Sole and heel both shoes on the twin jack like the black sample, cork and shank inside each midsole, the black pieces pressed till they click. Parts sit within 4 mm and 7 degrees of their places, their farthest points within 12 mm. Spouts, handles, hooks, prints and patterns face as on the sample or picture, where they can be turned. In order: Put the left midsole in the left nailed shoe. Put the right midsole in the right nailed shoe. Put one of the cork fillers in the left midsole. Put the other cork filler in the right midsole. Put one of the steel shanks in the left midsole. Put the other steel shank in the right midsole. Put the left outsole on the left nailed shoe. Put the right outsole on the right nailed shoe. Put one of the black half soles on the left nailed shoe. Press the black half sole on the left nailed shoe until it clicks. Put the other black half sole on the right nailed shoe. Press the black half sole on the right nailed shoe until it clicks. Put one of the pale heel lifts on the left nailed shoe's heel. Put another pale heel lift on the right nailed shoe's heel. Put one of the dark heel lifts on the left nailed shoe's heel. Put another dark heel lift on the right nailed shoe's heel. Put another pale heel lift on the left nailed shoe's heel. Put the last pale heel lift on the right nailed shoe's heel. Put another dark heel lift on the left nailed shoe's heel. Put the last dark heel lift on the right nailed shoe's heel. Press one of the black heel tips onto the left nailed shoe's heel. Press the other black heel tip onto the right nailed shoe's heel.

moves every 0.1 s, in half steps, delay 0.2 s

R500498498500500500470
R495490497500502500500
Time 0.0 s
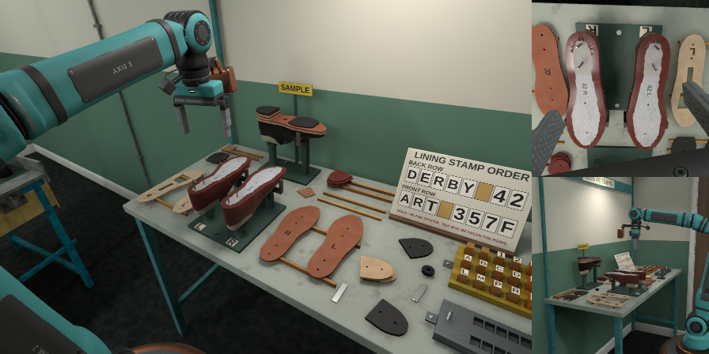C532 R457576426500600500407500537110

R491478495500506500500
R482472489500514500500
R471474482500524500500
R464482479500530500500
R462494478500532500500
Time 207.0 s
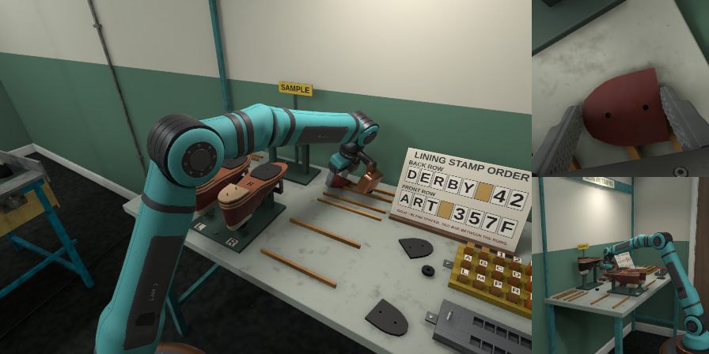C532 R552649476479594527579500561071

hold
R501478492
R503458483
R498428466
R490410451
R465398437
R442398430500496500500
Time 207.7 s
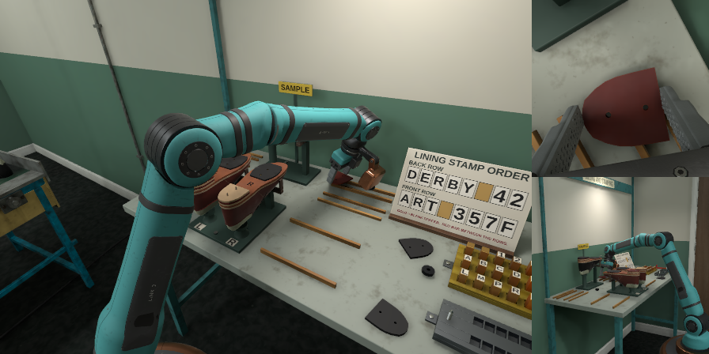C532 R552640472479594528579500561071

R421404426498494500500
R409412426498490500500
R401418425498490500500
R397422426500488500500
R394426424500488500500
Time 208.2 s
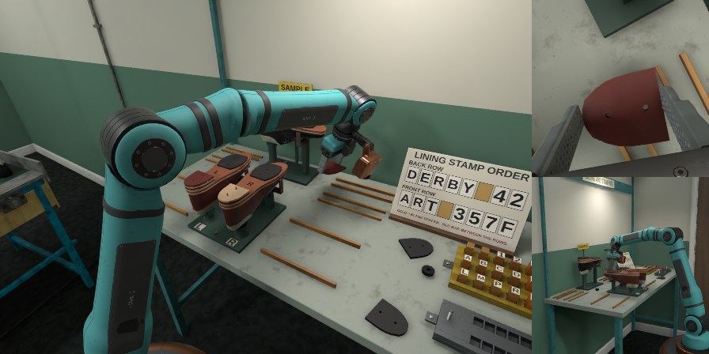C532 R538622458478594526577500564071

R392428424500488500500
R389434425500488500500
R385440426500488500500
R381448428498488502500
R377456429498488502500
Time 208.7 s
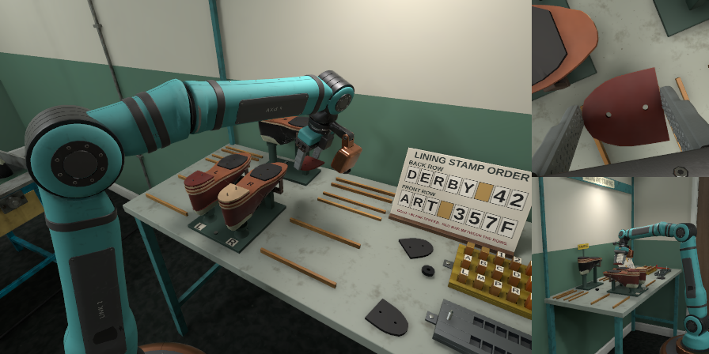C532 R518609443477594525572499570071

R373464429498488502500
R371468430500488500500
R371472430500488500500
R371476430500488500500
R373484429500488500500
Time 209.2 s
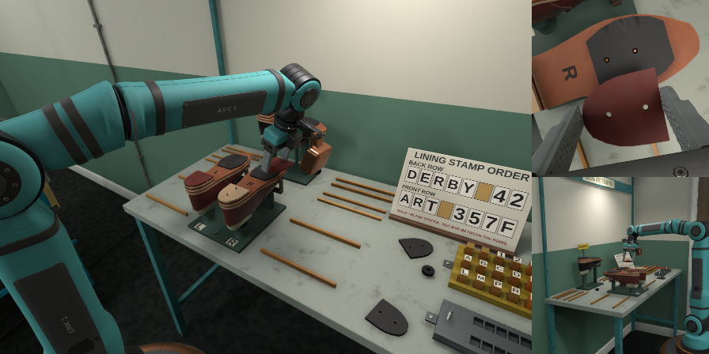C532 R494602429474594523566500575071

R377490431500488500500
R393504438500490500500
R413520451500492500500
R442530467498494502500
R467534481
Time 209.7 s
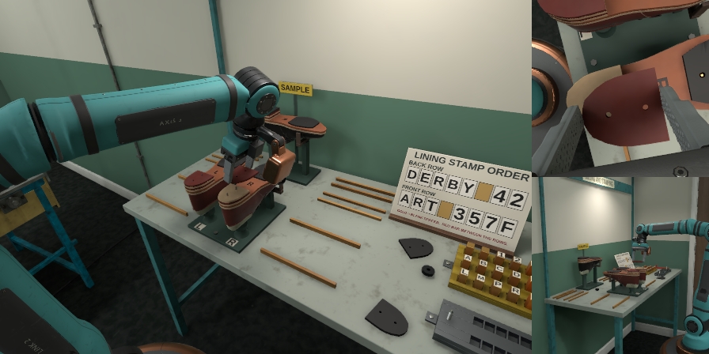C532 R472601416473594521560500580071

R484524490
R493514495
hold
hold
hold
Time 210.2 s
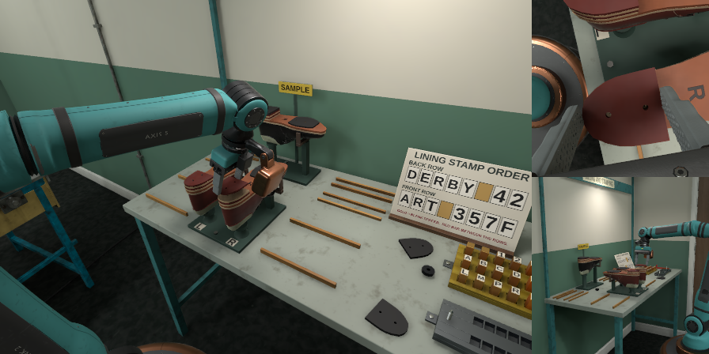C532 R468606414471594520559501581071

hold
hold
hold
R500498498
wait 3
R500500498500500498500
R500504498
R498508498
R498510498
R498510498
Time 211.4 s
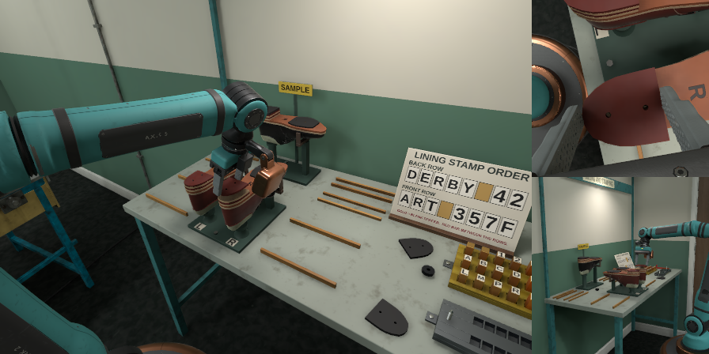C532 R468607414472594520559501581071

R500510498
R500510498
R500510498
R500510498
R498514498
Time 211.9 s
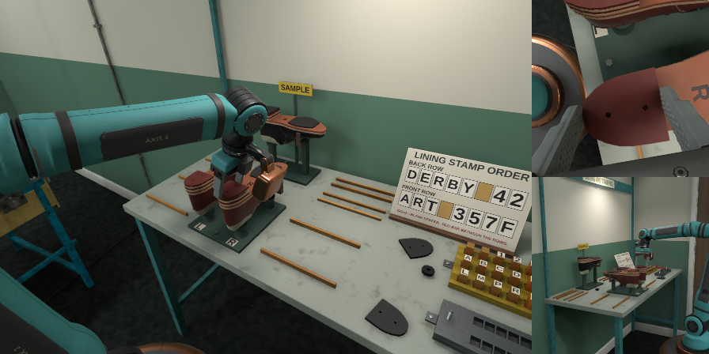C532 R468609414472594520559500581071

R498516498
R498516498
hold
hold
hold
